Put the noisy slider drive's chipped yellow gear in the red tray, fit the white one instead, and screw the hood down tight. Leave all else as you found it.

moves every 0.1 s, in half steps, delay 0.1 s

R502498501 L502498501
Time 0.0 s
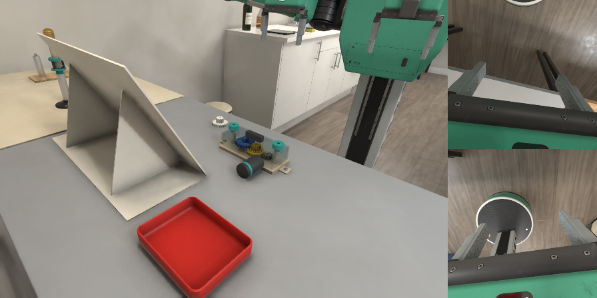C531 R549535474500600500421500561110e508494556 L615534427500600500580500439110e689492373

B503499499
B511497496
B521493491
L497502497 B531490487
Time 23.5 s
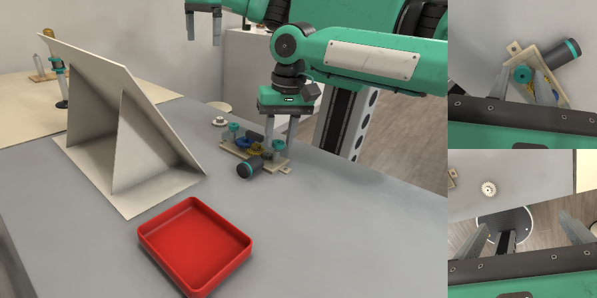C531 R489535463500600500432500574110e463494551 L537577381500600500401500516037e617525334

L502498501500612500500
L502498501502612501500e498488499
L502500501502612501500
L502500499499610502500
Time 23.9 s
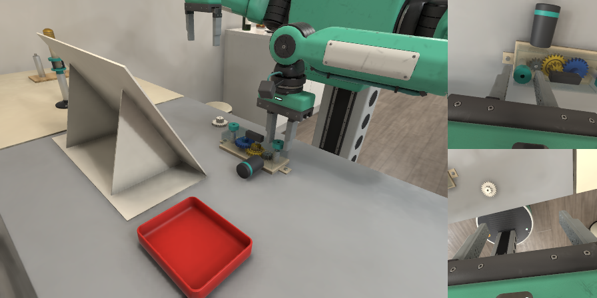C531 R489535463500600500432500574110e463495551 L537577381500600500447500585037e617523334

L504498501499610502500
L504498501500610500500
L502500501500612500500
L502500501502612501500e500494500
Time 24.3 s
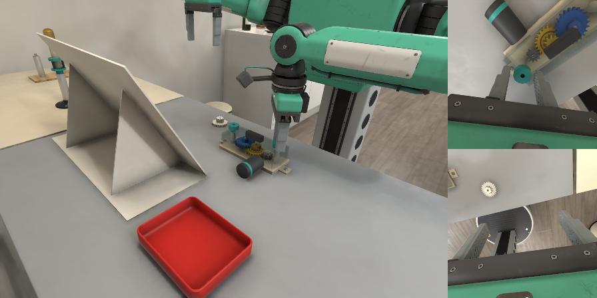C531 R489535463500600500432500574110e463494551 L538577381500600500528500596037e617523334

L502500501502612501500
L502498501500612500500
L502500501500610500500
L502498501499612502500
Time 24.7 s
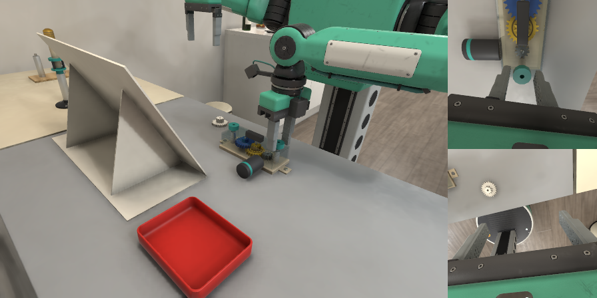C531 R489535463500600500432500574110e463494551 L537577381501600500591499542037e617522334

L502498501499612502500e500494500
L502498501500612500500
L502498501500612500500
L502500501500612500500
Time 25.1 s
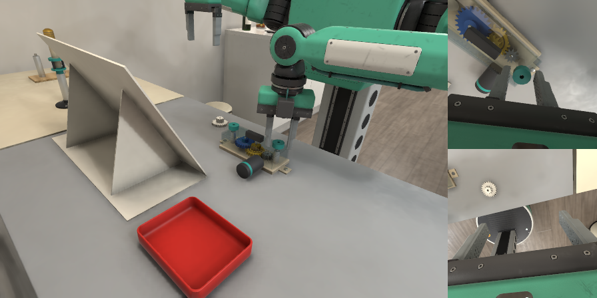C531 R489535463500600500432500574110e463494551 L537577381500600500592500461037e617521334

L502500499500612500500
L502500501500610500500e498490499
L502498501500610500500
L502498501500604500500
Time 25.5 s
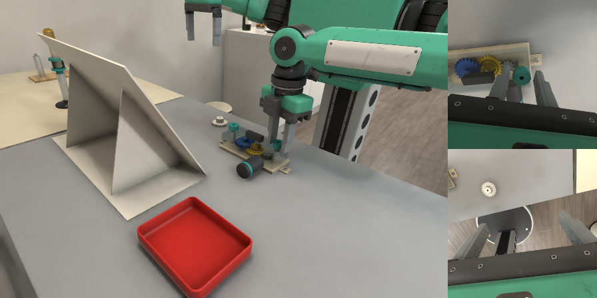C531 R489535463500600500432500574110e463494551 L537578381500600500532500405037e617519334

L502498501500566500500
L502498501500522500463
hold
hold
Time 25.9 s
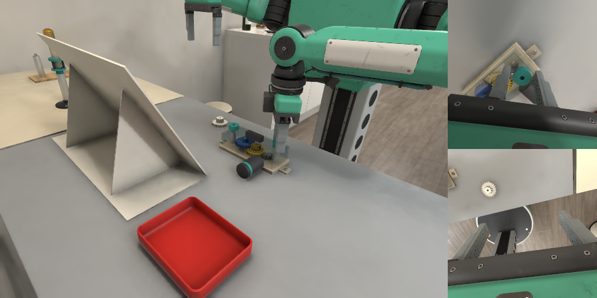C531 R489535463500600500432500574110e463494551 L537577381500600500492500400025e617519334

hold
L502498499500492500500
L502498501500454500500
L502498501500412500500
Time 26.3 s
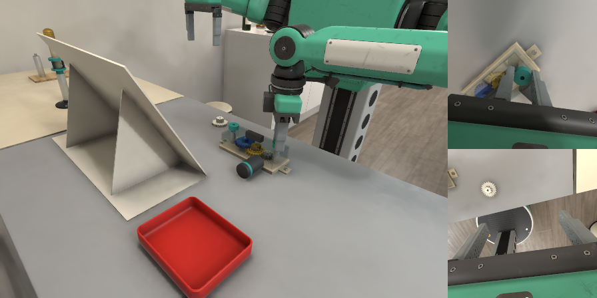C531 R489535463500600500432500574110e463494551 L537577381500600500499500400025e617520334

L502498499500392500500
L502498499500388500500e500500500
L502498499500388500500
L502496499500388500500
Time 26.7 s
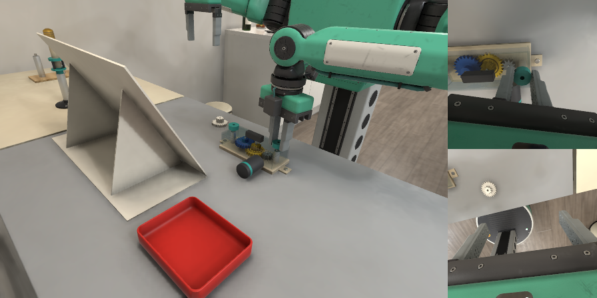C531 R489535463500600500432500574110e463494551 L537577381500600500572500430025e617520334

L502496499500388500500
L502496499500388500500
L502496499500388500500
L504496499500388500500e500498500
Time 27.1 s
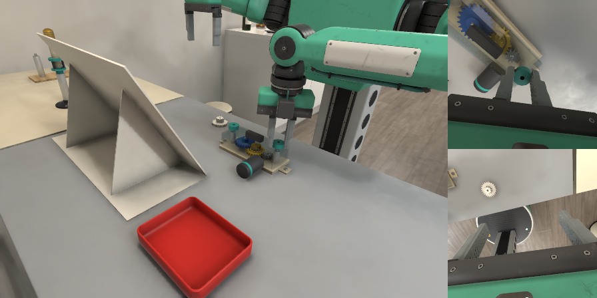C531 R489535463500600500432500574110e463494551 L537577381500600500600500507025e617522334

L504496499501388498500
L504494499501388498500
L504494499501388498500
L504494499501388498500
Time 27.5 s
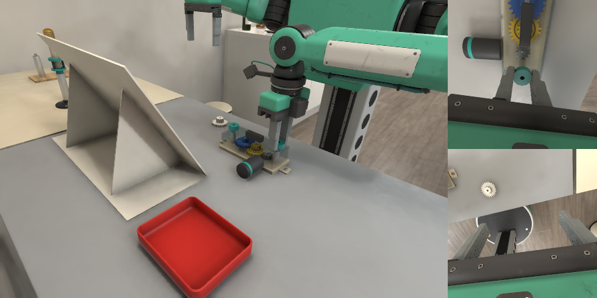C531 R489535463500600500432500574110e463494551 L537577381500600500561500579025e617522334

L504494499501388498500
L504494499501388498500e500502500
L504494499501390498500
L504492499501388498500
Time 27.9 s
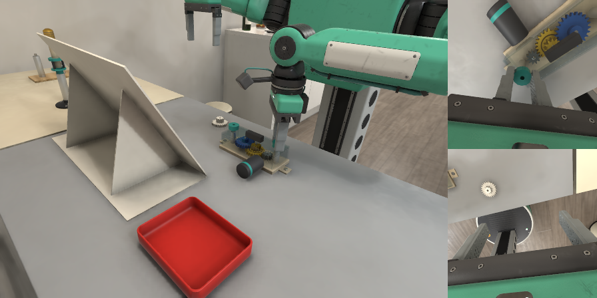C531 R489535463500600500432500574110e463494551 L537577381499600500481500598025e617523334

L504492499501388498500
L504492501501388498500e498500499
L504492501500388500500e498496499
L504492501500388500500
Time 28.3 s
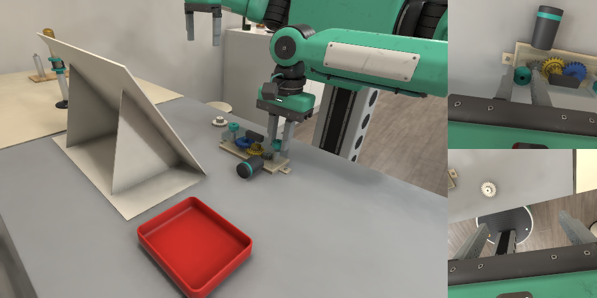C531 R489535463500600500432500574110e463494551 L537577381500600500414500551025e617524334

L504492501501388498500
L504492501501390498500
L504490501500388500500
L504490501500396500500
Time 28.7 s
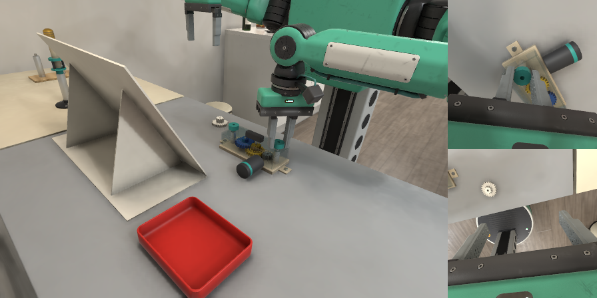C531 R489535463500600500432500574110e463494551 L537577381500600500405500469025e617526334

L504490501500436500500
L502490501500478500500
hold
hold
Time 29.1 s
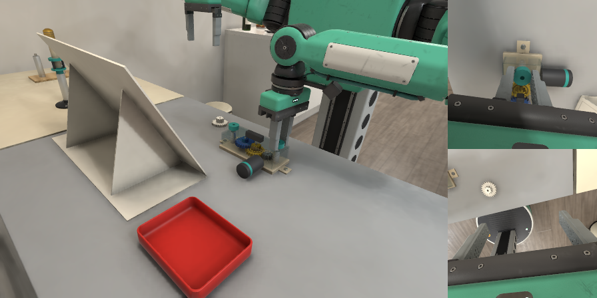C531 R489535463500600500432500574110e463494551 L537577381500600500424500435025e617527334

L502490501500500500512
hold
hold
L504500501
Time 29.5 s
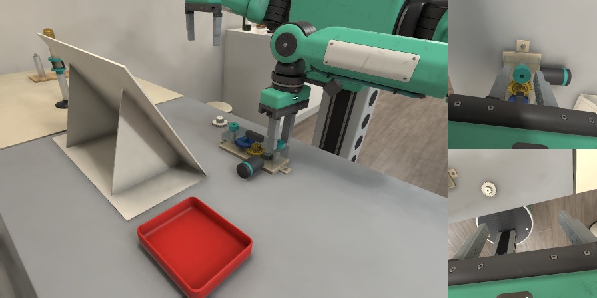C531 R489535464500600500432500574110e463494551 L537576381500600499424499435037e617526334

L504502501501524498500
L502502501500570500500e501490498
L502500501500602500500
L504500501500612500500
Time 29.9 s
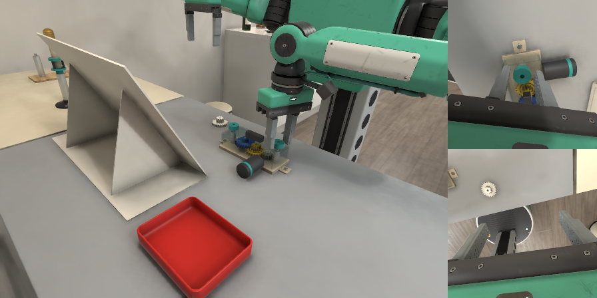C531 R489535463500600500432500574110e463494551 L537576381500600500403500475037e617525334

L502498501500614500500
L502498501500612500500
L502500501502612501500
L502500501502614501500e502494499
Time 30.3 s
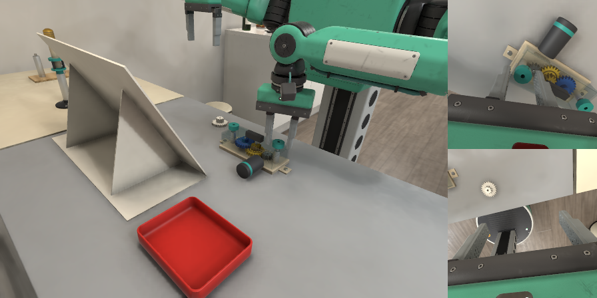C531 R489535463500600500432500574110e463494551 L537577381500600500418500557037e617524334

L502500499499612502500
L502498501499612502500
L502500501500614500500
L502498501500614500500
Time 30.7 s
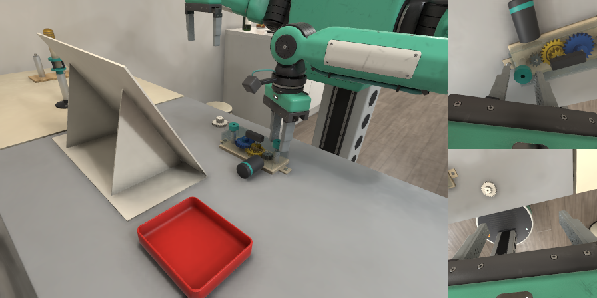C531 R489535463500600500432500574110e463494551 L537577381500600500489500599037e617523334

L502500501500612500500e498490499
L502500501502612501500
L502498501502612501500
L502498501500612500500
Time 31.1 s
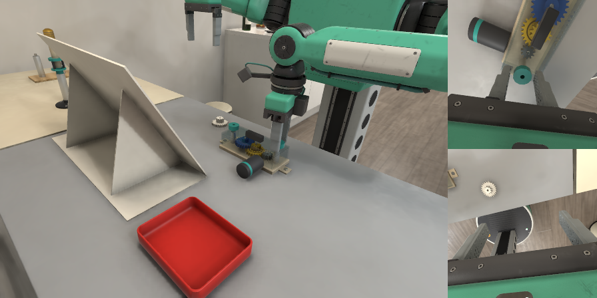C531 R489535463500600500432500574110e463494551 L537577381500600500567499574037e617522334

L502498501499614502500
L502500501500614500500
L504500499500614500500e500494500
L502500501502612501500
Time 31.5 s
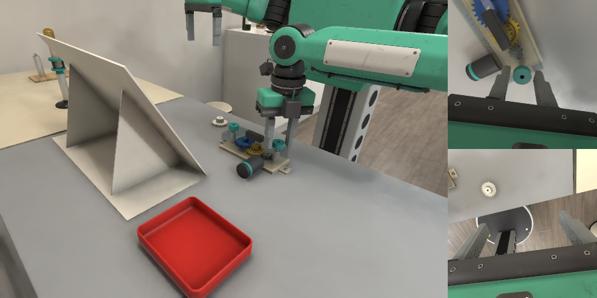C531 R489535463500600500432500574110e463494551 L537577381500600500600500497037e617521334

L502498501502614501500
L502500501500612500500
L502498501500586500500
L502498501500542500500
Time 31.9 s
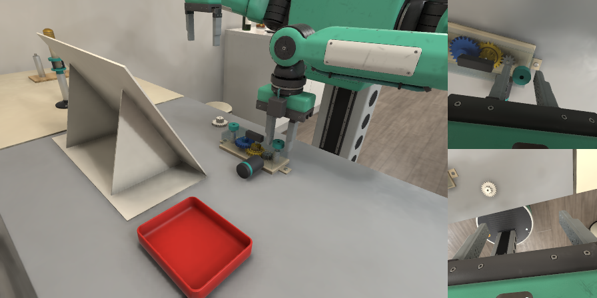C531 R489535463500600500432500574110e463494551 L537577381500600500569500427037e617521334

L502498501500512500463
hold
hold
hold
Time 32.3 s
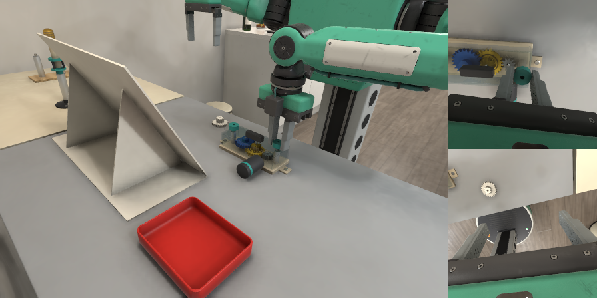C531 R489535463500600500432500574110e463494551 L537577381500600500565500424025e617521334

L504498499500474500500
L504498499500430500500e500498500
L504498499498402499500
L504498499498394499500
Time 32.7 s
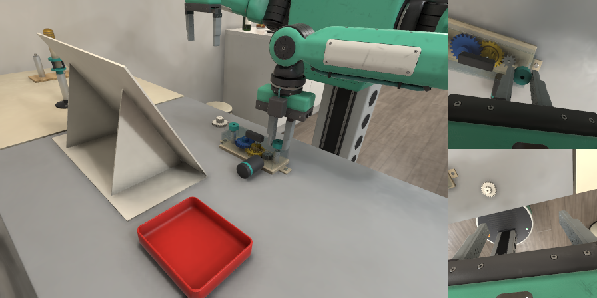C531 R489535464500600500432500574110e463494551 L537577381500600500591500458025e617520334

L504496499500390500500
L504496499500392500500
L504496499498392499500e498500501
L504496499498392499500
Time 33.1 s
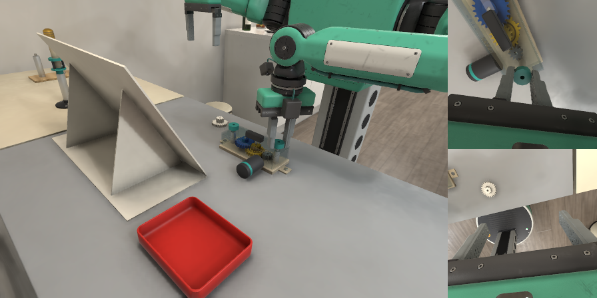C531 R489535463500600500432500574110e463494551 L537577381500600500593500538025e617522334

L504496499500392500500
L504494499501390498500e498500499
L504494499501392498500
L504494499501392498500
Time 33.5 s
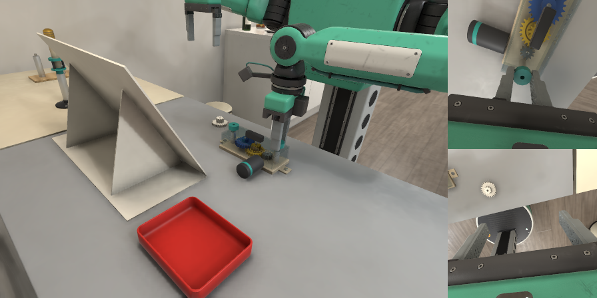C531 R489536464500600500432500574110e463495551 L537577381499600500536500593025e617522334

L504494499501392498500
L504494499501392498500
L504492499501390498500
L504492499501392498500
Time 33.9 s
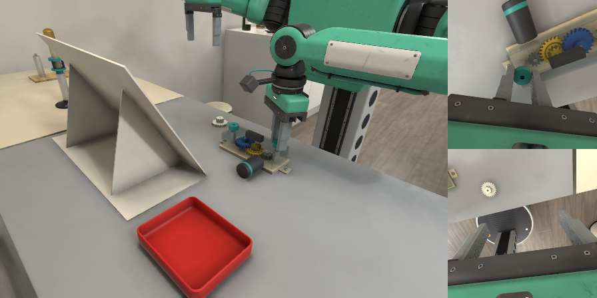C531 R489535463500600500432500574110e463494551 L537577381500600500457500590025e617524334

L504492499500392500500
L504492501500392500500e498500501
L504492501501392498500e496494501
L504490501500390500500e498502501
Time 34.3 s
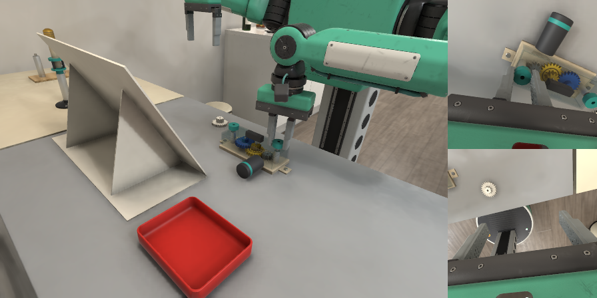C531 R489535463500600500432500574110e463494551 L537577381500600500405500530025e617524334

L502492499500416500500e498504501
L502498499500460500500
hold
hold
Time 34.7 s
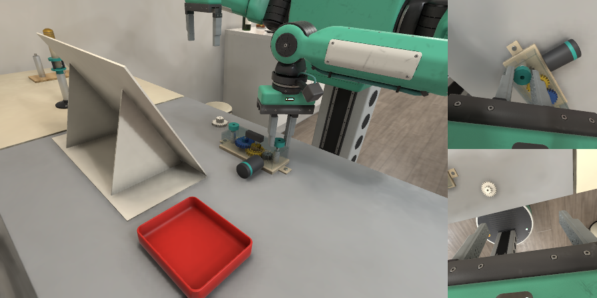C531 R489535463500600500432500574110e463494551 L537576381499600500400499492025e618524334

hold
R510500480500500500460 L502484501
R519500458500502500460 L505472497500504500500
R527502439500514500460 L521466486500520500500
R530502428500532500476 L544470472500538500500
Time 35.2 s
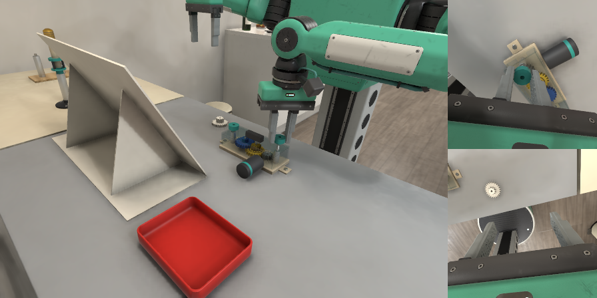C531 R492536457501600500434500575070e461492541 L538572380500600500400500495025e619522334

R533502424500560500500e495470415 L566482455500546500500
R533502424499584502500e503460415 L579496447500548500500
R533502424499596502500e507462416 L580512445500550500500
R533502424498598499500e509472417 L571528451500548500500
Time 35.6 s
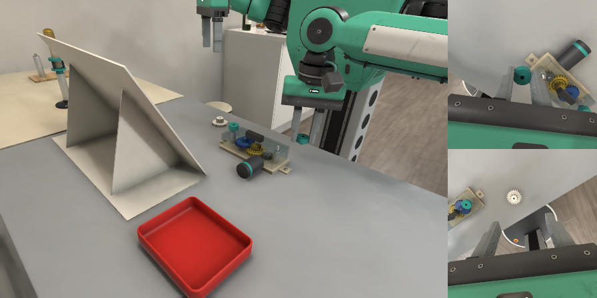C531 R498537441500600501478499598055e462484523 L552570371499600500405499530025e639521331

R529504425498598499500e512474418 L545556470501548498500
R528504427498596499500e518472420 L517578491500546500500
R528504427498596499500e524470420 L504574499500538500500
R531504426500598500500e526470420 L501554502500528500500
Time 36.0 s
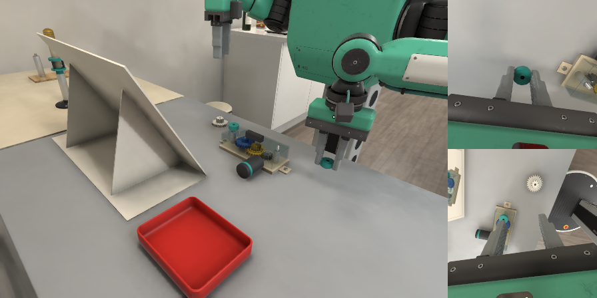C531 R505538424501600501550499587050e466478505 L561584365500600501421500561025e647527332

R531506426499598502500e530474421 L499530502
R529516432498598501500e531480426 L499516502499504502500
R525538447498598499500e525492439 L501506502
R515558463498598499500e519500451
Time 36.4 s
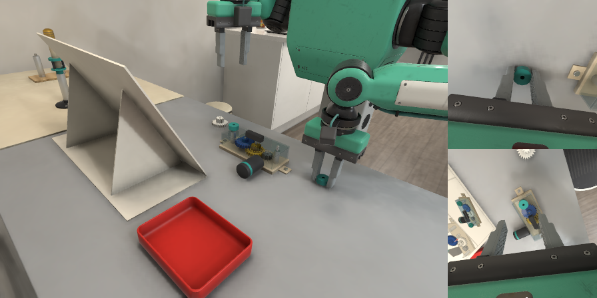C531 R511541408500600501595500530050e472473489 L561590365500600500427499568025e647528332

R506572481498598499500
R501576496498596499500
R501576504500596500500
R501570504500598500500
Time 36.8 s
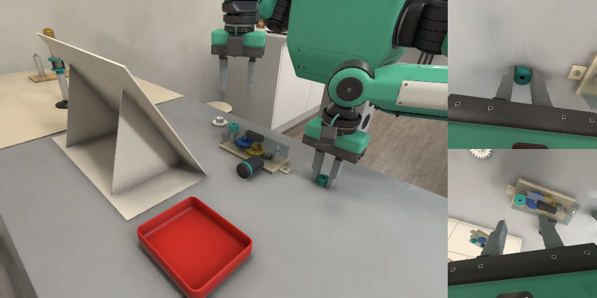C531 R513557404501600500591500459050e474475483 L561590365499600500427499568025e647528332

R501556502500598500500e513494479
R501540502499590502500e514490481
R499518502499556502500e507496490
R501504502500520500500
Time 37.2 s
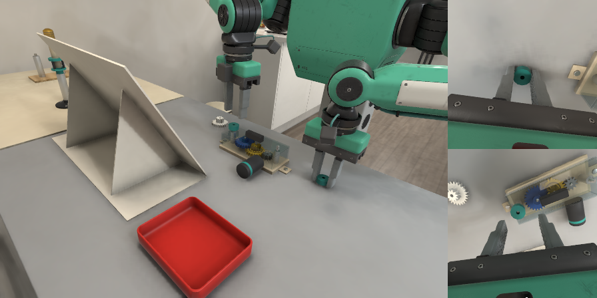C531 R513569404500600500545500410050e477474480 L561590365499600500427499568025e647529332

R499498502
hold
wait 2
R501498504
hold
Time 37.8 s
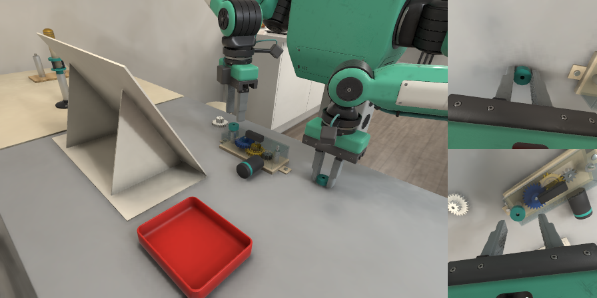C531 R513569404500600500541500409050e477473480 L561590365499600500427499568025e647528332

R501496504
hold
hold
hold
R500514508498500499488 L501502502500500500515
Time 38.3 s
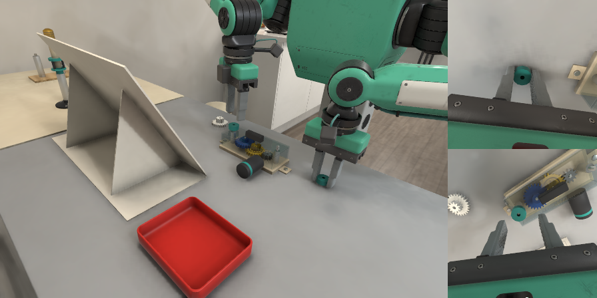C531 R513568405500600500541500409050e477473480 L561590365499600500427499568025e647528332

R498528514
R497536511
R498534506
R501528502
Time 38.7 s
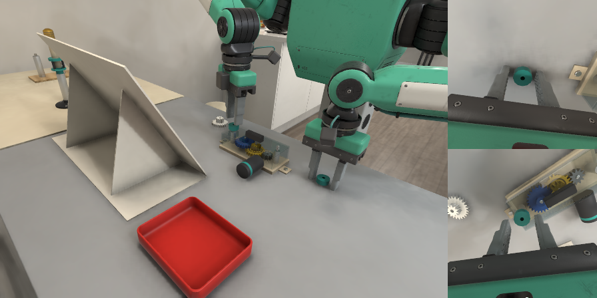C531 R512575406500600500541500409038e475477479 L561590365499600500427499569040e647529332

R501520502
R501510502
hold
hold
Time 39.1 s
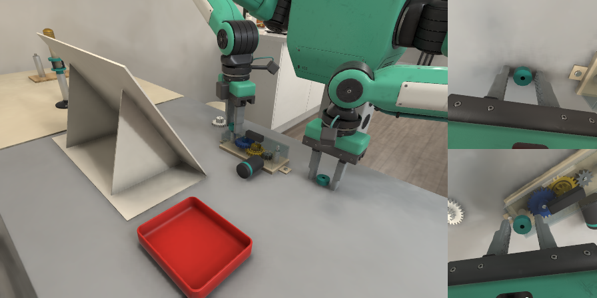C531 R512579406500600500541500409038e475478478 L561590365499600500427499568040e647529332

R499498502500500500462
hold
hold
R501498502
hold
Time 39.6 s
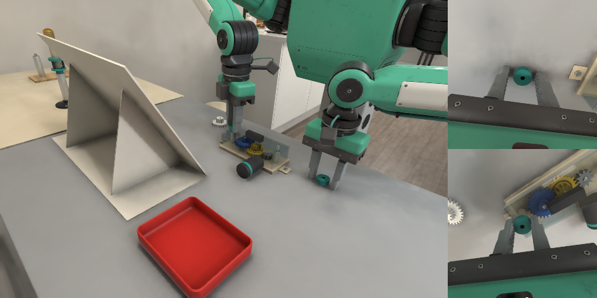C531 R512579406500600500541500409025e475478478 L561590365499600500427499568040e647529332

hold
hold
hold
L499498504
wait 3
R501498502500454500500 L501480502
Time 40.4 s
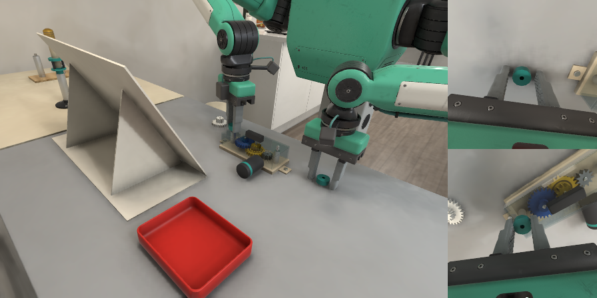C531 R512579406500600500541500409025e475478478 L560590365499600500427499568040e647529332

R501498502500408500500 L501464502
R501498502500392500500e489522503 L499460502
R501498502500390500500 L501464504
R501498502500390500500 L501478502
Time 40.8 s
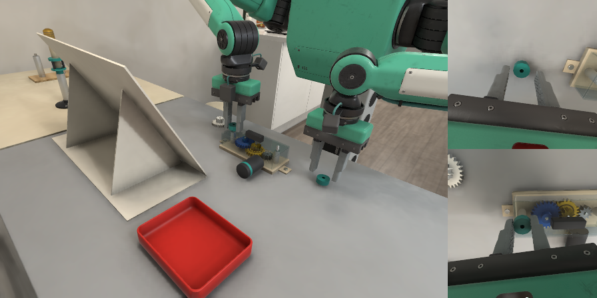C531 R512579406500600500592500461025e473483479 L560583365499600500427499568040e647526332

R501498502500392500500
R501498502500392500500
R501498502500390500500e490520505
R501498502500390500500
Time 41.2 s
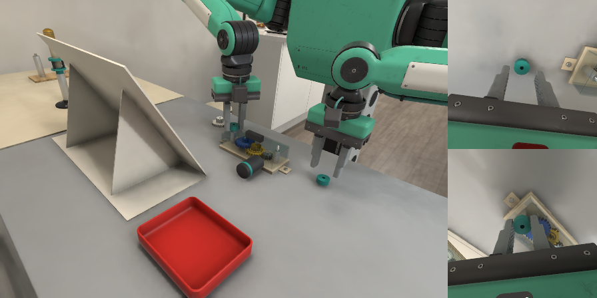C531 R512579406500600501591500542025e470488481 L560582365499600500427499568040e647525332

R501498502500392500500 L501496502
R501498502500392500500e493518502
R499498502500392500500
R499498502500392500500
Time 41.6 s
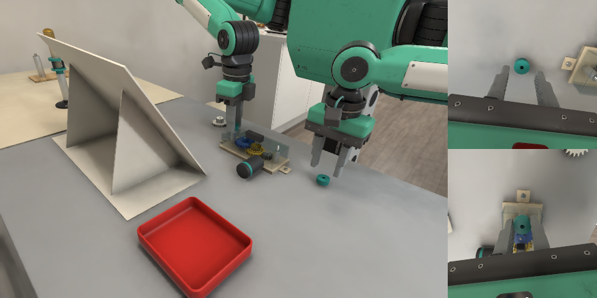C531 R512579406500600501531499595025e469492481 L561582365499600500427499568040e647525332

R499496502500390500500e495514503
R499498502500390500500
R499498502500390500500
R499498502500392500500e498512499
